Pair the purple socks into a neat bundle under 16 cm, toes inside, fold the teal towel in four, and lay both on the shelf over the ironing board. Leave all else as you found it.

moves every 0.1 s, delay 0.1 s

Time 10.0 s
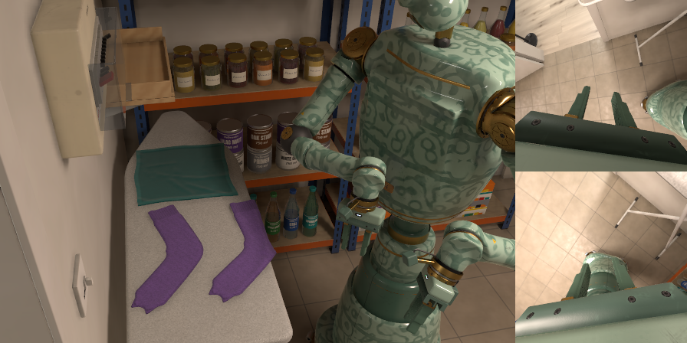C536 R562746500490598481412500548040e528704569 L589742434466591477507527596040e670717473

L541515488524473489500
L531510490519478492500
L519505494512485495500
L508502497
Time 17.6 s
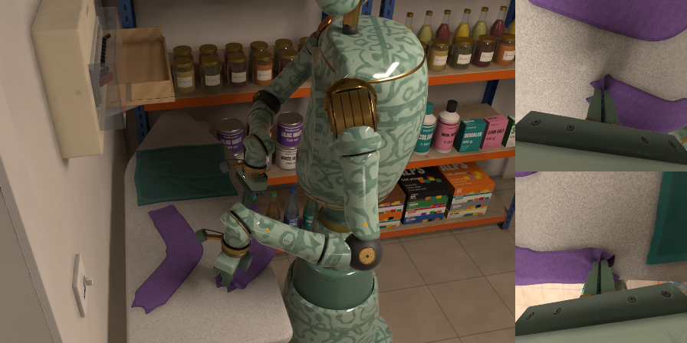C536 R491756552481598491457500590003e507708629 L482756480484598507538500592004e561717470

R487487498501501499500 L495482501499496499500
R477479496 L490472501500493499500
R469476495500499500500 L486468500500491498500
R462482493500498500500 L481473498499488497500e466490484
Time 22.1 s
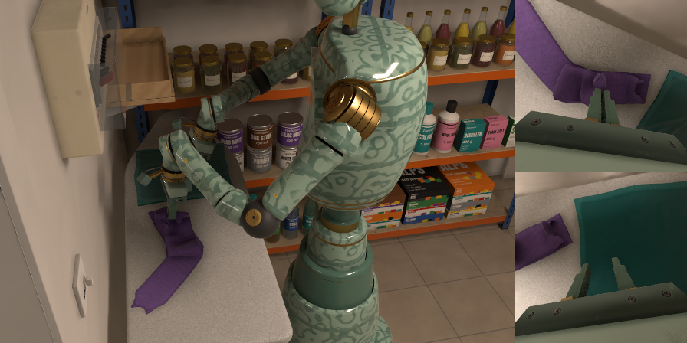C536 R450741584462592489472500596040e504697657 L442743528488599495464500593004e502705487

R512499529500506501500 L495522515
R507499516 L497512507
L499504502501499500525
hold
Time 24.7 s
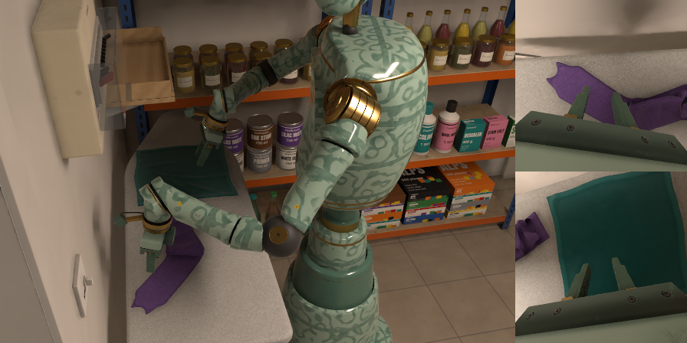C536 R454741595461591491478500598040e508697664 L436745480483599502512499599041e514698460

L497502458500511501500
L498501470500508500500
L499500484499505500500
L500499494
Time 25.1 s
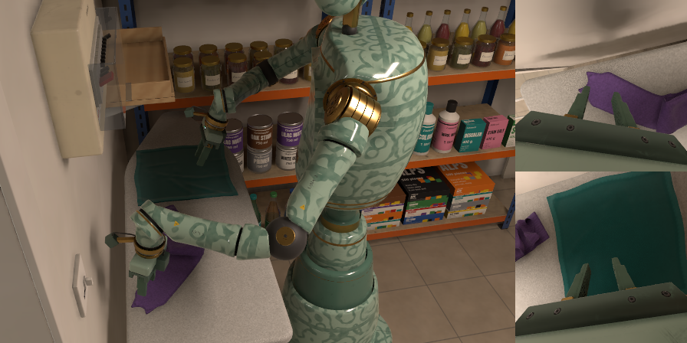C536 R454741595461591491478500598040e508697664 L435746467484599505524499597041e515695456

hold
hold
L500502501
L500510501
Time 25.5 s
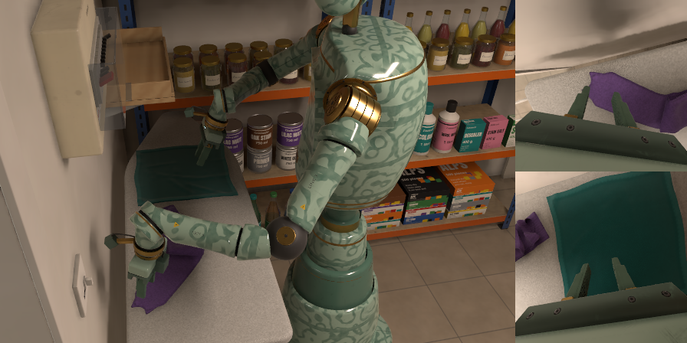C536 R454741595461591491478500598040e508697664 L435746466483599504524500597041e516695456

L501518501
L501520501
L501518501
L501514501500501500500
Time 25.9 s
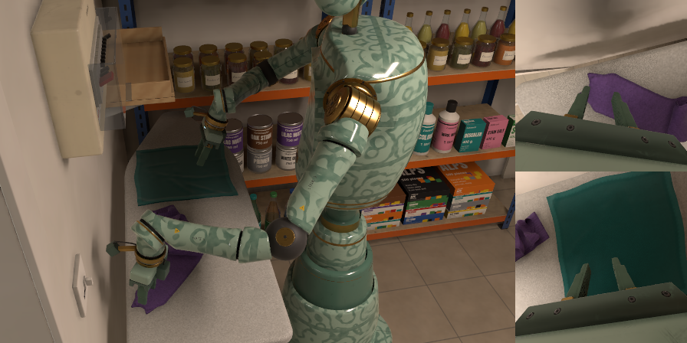C536 R454741595461591491478500598040e508697664 L435754467483599504524500597041e516697458

L500510501
L500506501
L500504501
hold
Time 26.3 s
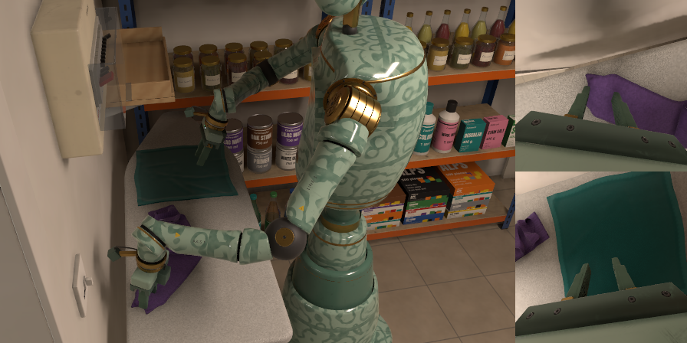C536 R454741595460591491478500598040e508697664 L435756467483599504525500597041e516698459

hold
L501503503
L501503505500500500494
L502503506
L502503506500500500494
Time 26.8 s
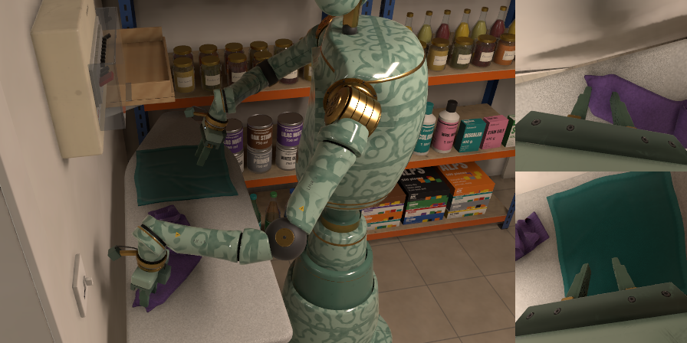C536 R454741595461591491478500598040e508697664 L435756468483599505525500597034e516698459

L502502507
L502503507500500500494
L502503507
L502503507500500500494
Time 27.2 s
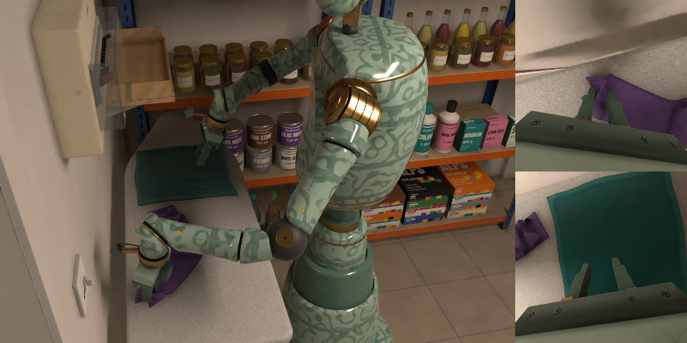C536 R454741595461591491478500598040e508697664 L435756470483598504525500597022e516699459

hold
L501502502500500500494
hold
L500503500500500500497
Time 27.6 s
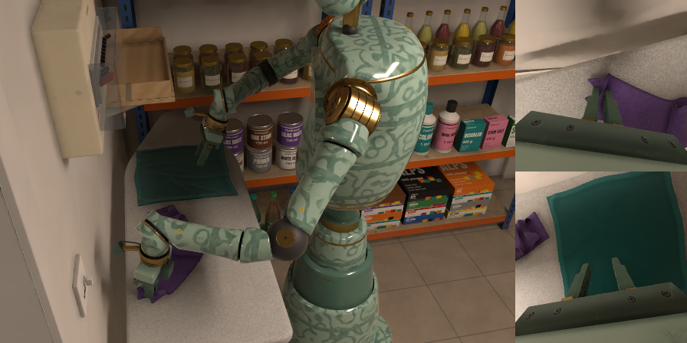C536 R454741595461591491478500598040e508697664 L436756471483598504525500597010e517699459

hold
L501503500500500500497
hold
hold
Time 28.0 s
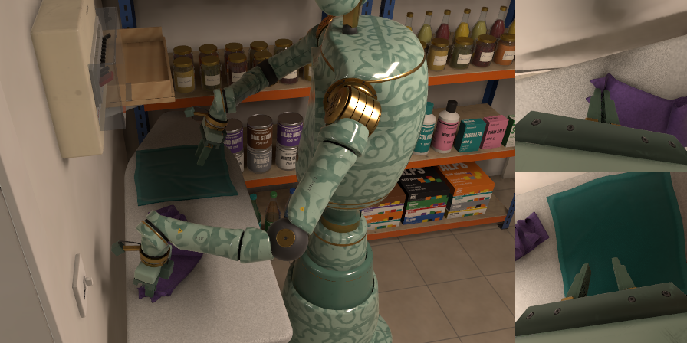C536 R454741595460591491478500598040e508697664 L436756472483598505525500597004e517699459

hold
L503491503500498500500
L506480507500496499504
L508469512500493499500
L509464517500491499500
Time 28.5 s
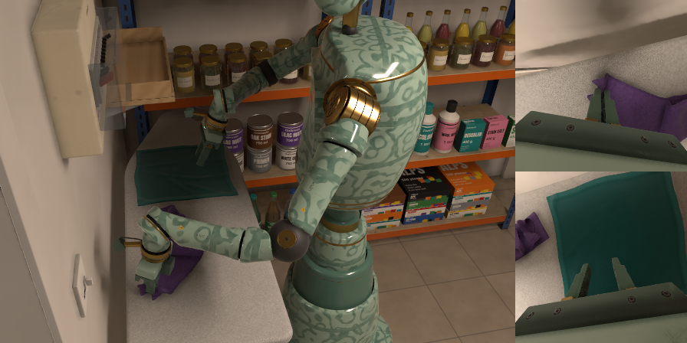C536 R454741595461591491478500598040e508697664 L437751473483598504521500598004e518697457

L510463524500489498500
L511467530500488497500
L511471535500486497500
L510474538500485497500
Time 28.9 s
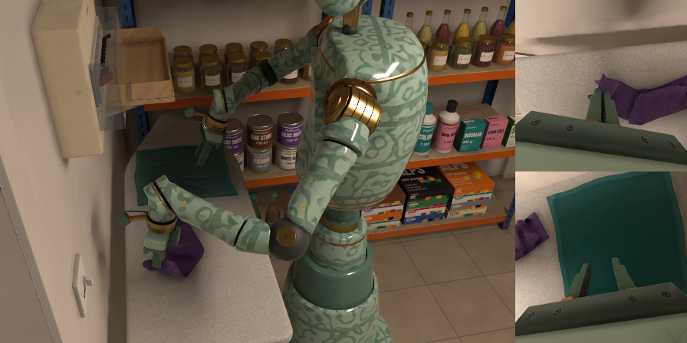C536 R454741595461591491478500598040e508697664 L441737484485599501505500600004e515694456

L509478540500485497500
L509482542501486497500
L506488543501486498500
L503495544501487499500e480501522
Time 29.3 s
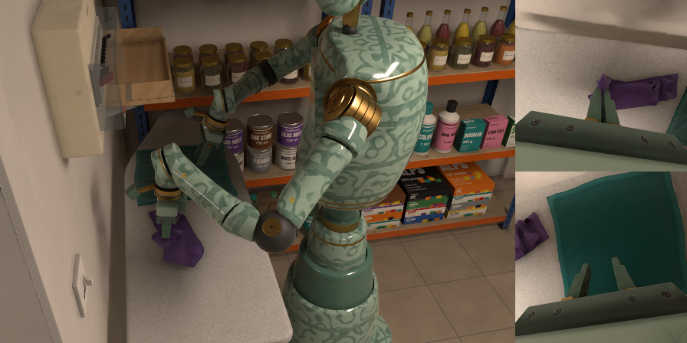C536 R454741595461591491478500598040e508697664 L445728500488599498485500599004e506691461

L500504544500488501500e483507527
L498513543500490502500e486512530
L495521539500492502500e490515532
L493528536500494501500
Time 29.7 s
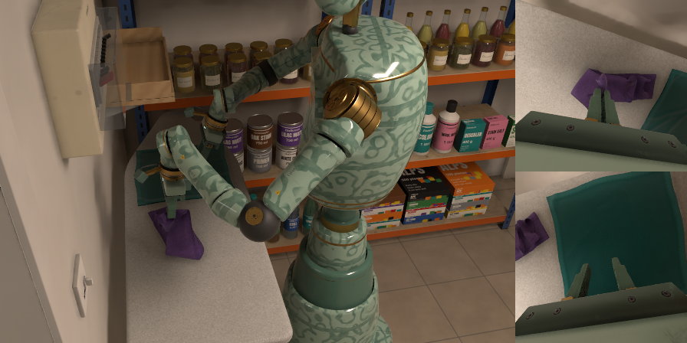C536 R454741595461591491478500598040e508697664 L444731518488599496469500595004e500695473

L492532531500496501500
L492533527500497501500
L492528521
L494521514
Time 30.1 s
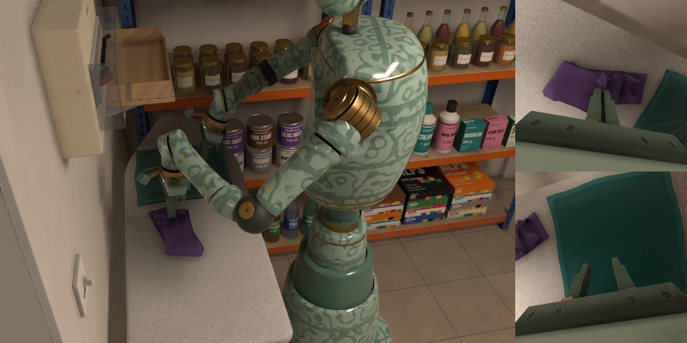C536 R454741595461591491479500598040e508697664 L441744531488599495463500593004e499701485

L497512507
L500504502500500501524
hold
hold
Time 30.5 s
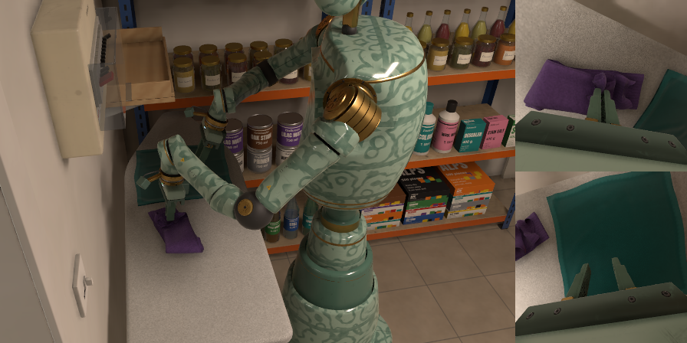C536 R454741595461591491478500598040e508697664 L440749534487599495463500593026e499702487

hold
hold
hold
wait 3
L500492500
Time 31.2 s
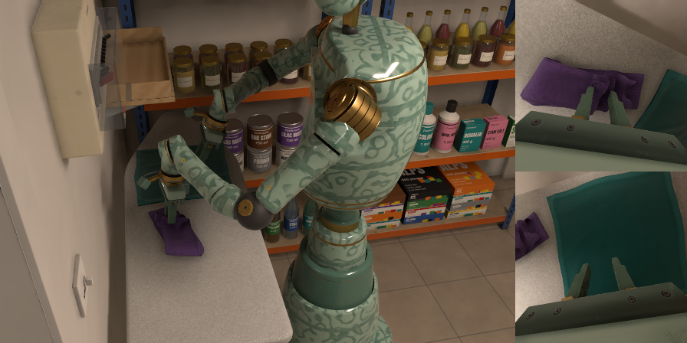C536 R454741595461591491478500598040e508697664 L440749534487599495463500593028e499702487

L500483500
L500476500
L500476501500499499526
L496484509499499499500
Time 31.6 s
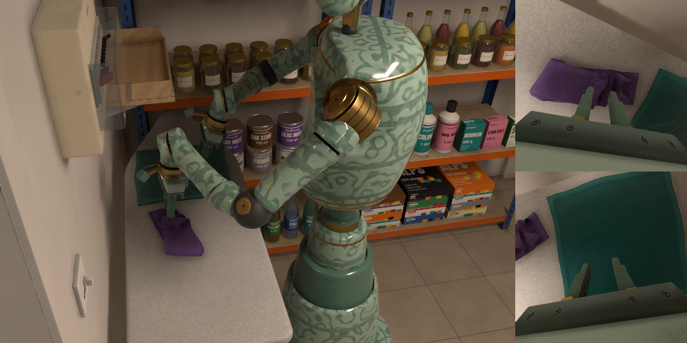C536 R454741595461591491478500598040e508697664 L439740534487599495463500593046e497699486

L492496518498498499500
L487504527497496498500
L484506531497496498500
L486504528497497499500
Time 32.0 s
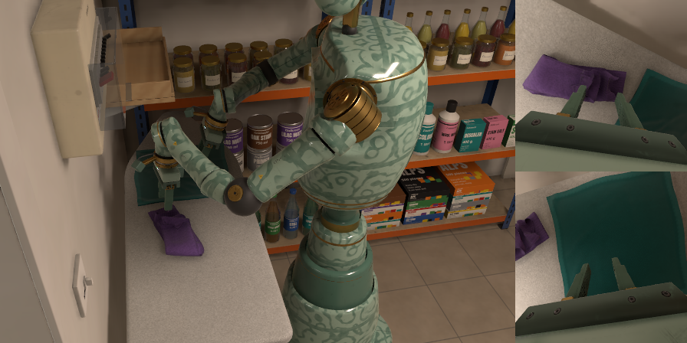C536 R454741595461591491479500598040e508697664 L434741544490599491459505591054e491696499

L490503520498497500500
L495501511499498500500
hold
hold
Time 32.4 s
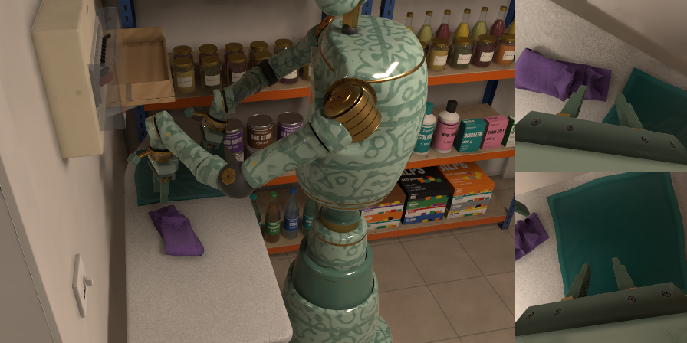C536 R454741595461591491478500598040e508697664 L432742549492599488456507590054e489693506

hold
L501505500500501500500
L502515501500502500500
L503522501500502501500
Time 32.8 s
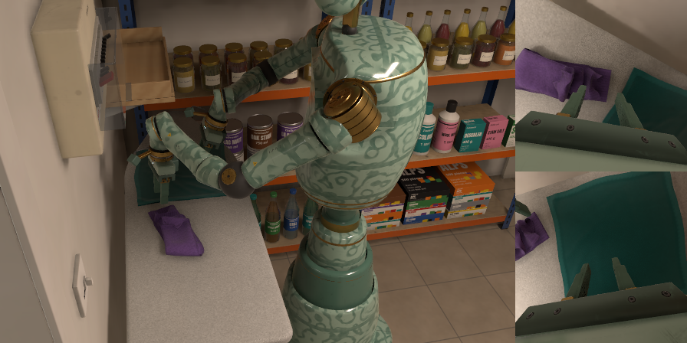C536 R454741595461591491478500598040e508697664 L432744549491599488457507590054e489694506

L503524501500503501500
L502522501
L502519502500502500500
L502515501
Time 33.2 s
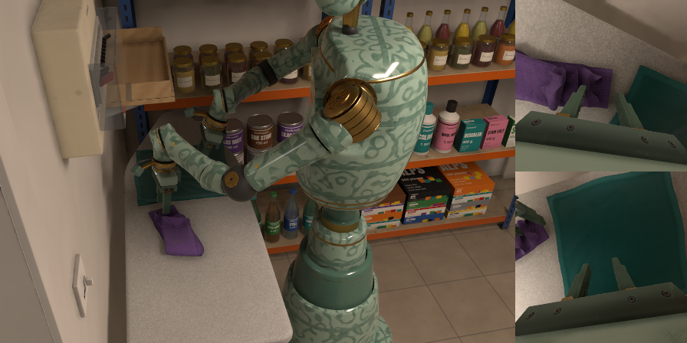C536 R454741595461591491478500598040e508697664 L433754550490599489460507592054e491697507

L501511500500501501500
L500507500500501501500
L501505499
hold
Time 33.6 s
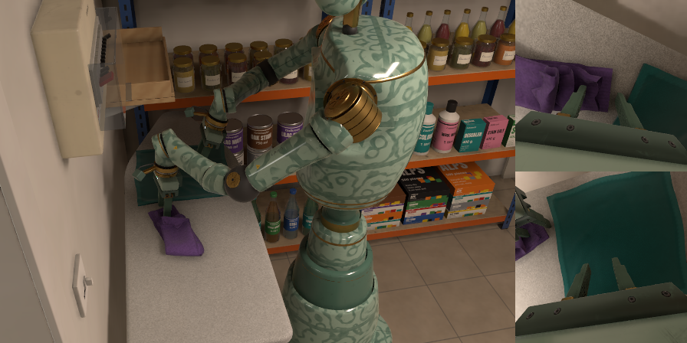C536 R454741595460591491478500598040e508697664 L433756550489599489461506592054e492698507

L501504499
L502503498
L503503496
L504502494499500499494
L504502492
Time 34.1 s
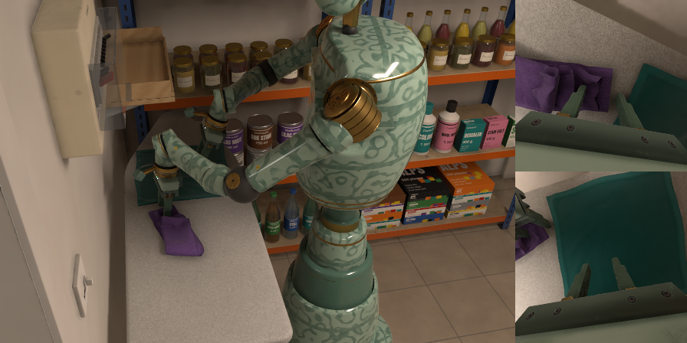C536 R454741595461591491479500598040e508697664 L433756550489599489461506592052e492698506

L504502492499500499494
L504502492
L503502493500500500494
L503502493
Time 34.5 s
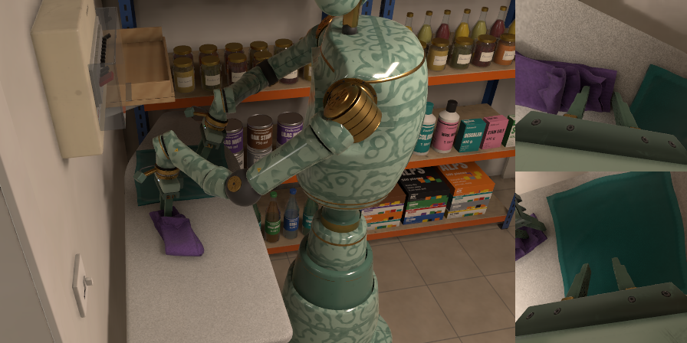C536 R454741595461591491478500598040e508697664 L434756547490599488461507592036e493699504

L503502493500500500494
L503502492
L502502494500500500494
L502502495
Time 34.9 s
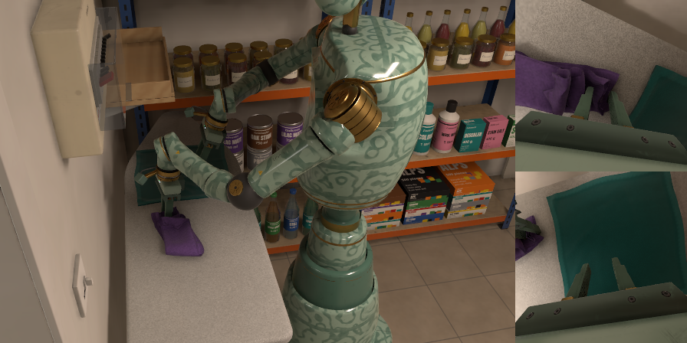C536 R454741595461591491478500598040e508697664 L435756545489599489461507592024e494700501

L501503498500500500494
hold
L500503499500500499494
hold
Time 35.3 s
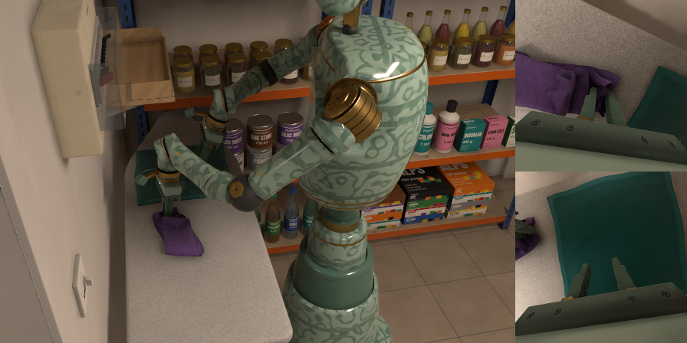C536 R454741595460591491478500598040e508697664 L435756544489599488462507592012e494700501

L500502500500500500497
hold
L501502500500499500497
hold
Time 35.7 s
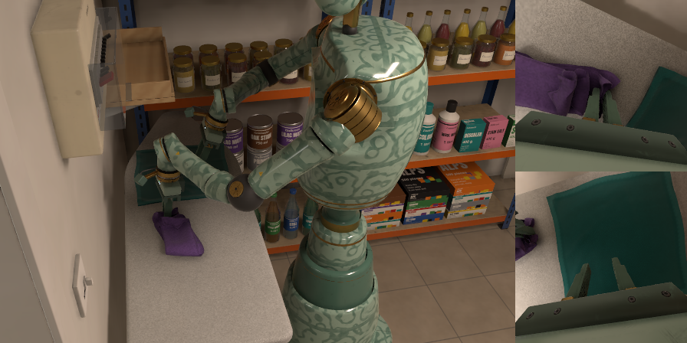C536 R454741595461591491478500598040e508697664 L435756544490599488462507592006e494700501

L501503500
hold
L501503500501500500497
L501503501501500500504
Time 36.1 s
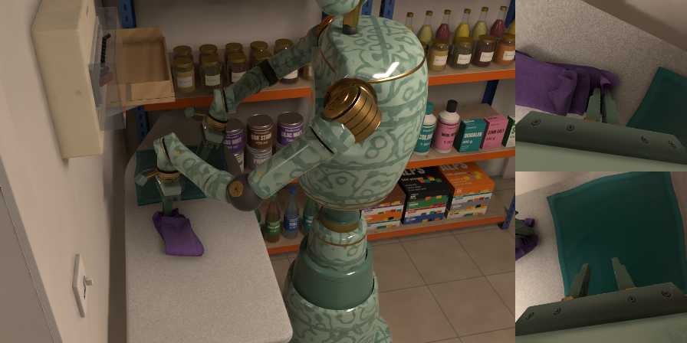C536 R454741595460591491478500598040e508697664 L435756544490599488461507592005e494700501

hold
L501503500500500500500
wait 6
L501501500
L503491498502501500500
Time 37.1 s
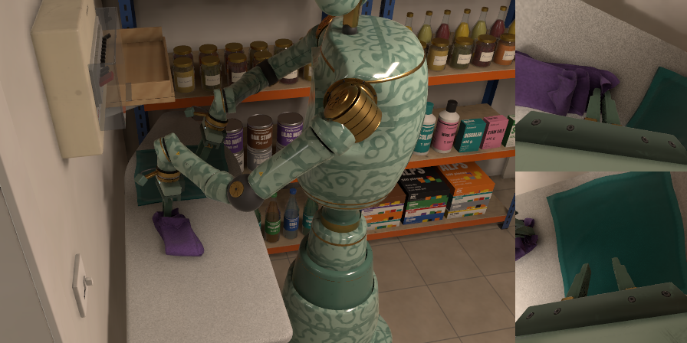C536 R454741595461591491478500598040e508697664 L435756544490599488461507592006e494700501

L505479496503503501500
L507467490504504501500
L510461485504505501500
L513461477503504500500
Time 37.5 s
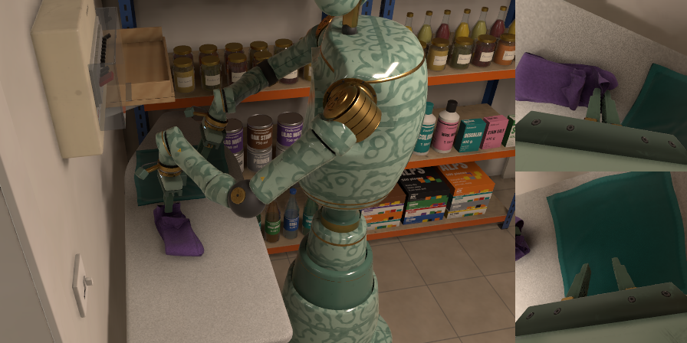C536 R454741595461591491478500598040e508697664 L438744541487599494466501594006e495699492

L516466471502503500500
L519475464500503500500
L521485460
L521499459499501500500
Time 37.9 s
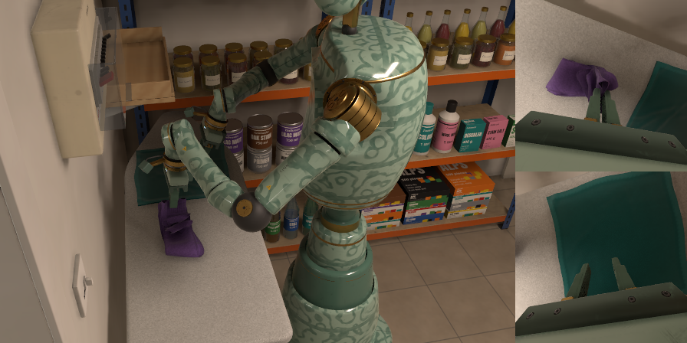C536 R454741595461591491478500598040e508697664 L445733527486599496470500595006e499697476

L520512460499501501500
L517525465
L514533473500500501500
L509531483
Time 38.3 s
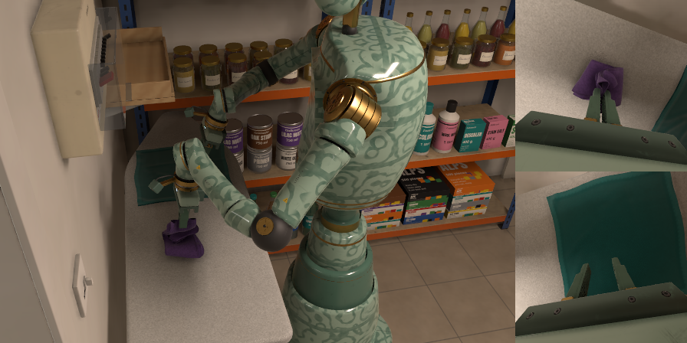C536 R454741595461591491478500598040e508697664 L453742513485599496471500596006e511699464

L505525491
L502514496
L500505499499500501523
L500500500
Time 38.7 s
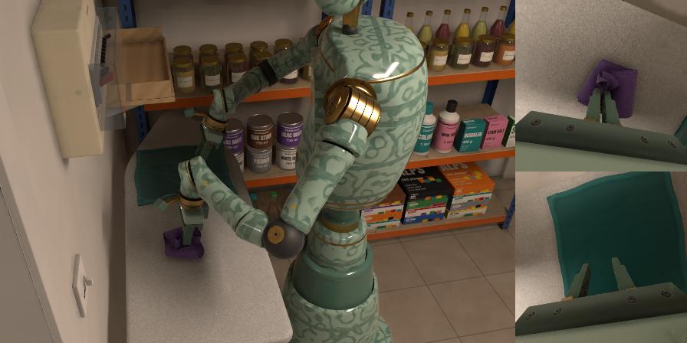C536 R454741595461591491478500598040e508697664 L454749510484599495471500596020e515701463

L501500501500500500500
hold
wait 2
R499500501 L500498500
R494499509500501501500 L500491500
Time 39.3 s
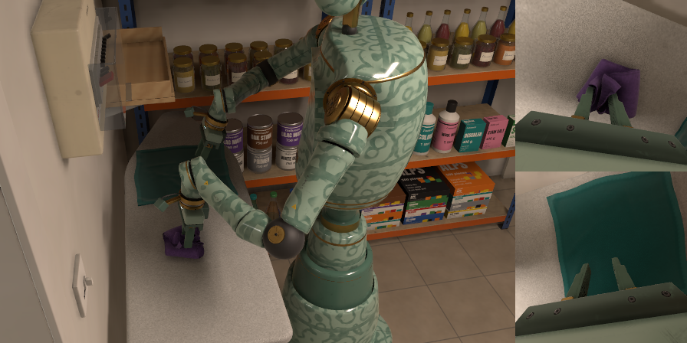C536 R454741595461591491478500598040e508697664 L454749510484599495471500596029e515702463

R488499518500501502500 L500482500e496496499
R482499527499500503500 L500474500
R478499534499500504500 L498472503500500500512
R476499537499500504500 L488476515
